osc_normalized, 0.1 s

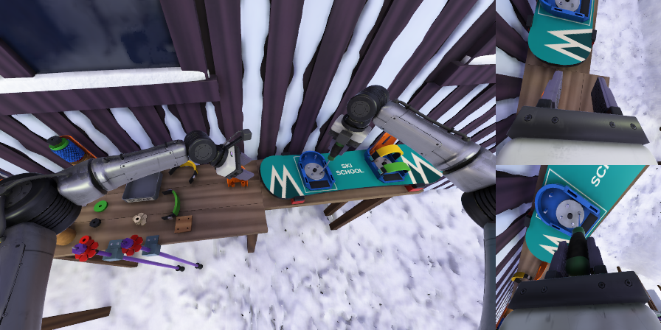R 579 -359 225, 0 0 -100, -74 -67 0, 29. L 536 -35 207, 0 -71 -71, -100 0 0, 50. Base. Head -6 55. Camera 232 -8 663, 57 -6 -82, -11 -99 0

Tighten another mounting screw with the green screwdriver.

[0.000, 0.000, -0.021, -0.003, 0.001, -0.037, 0.99, 0.000, 0.000, 0.000, 0.000, 0.000, 0.000, -0.07, 0.000, 0.000, 0.000, 0.000, 0.000]
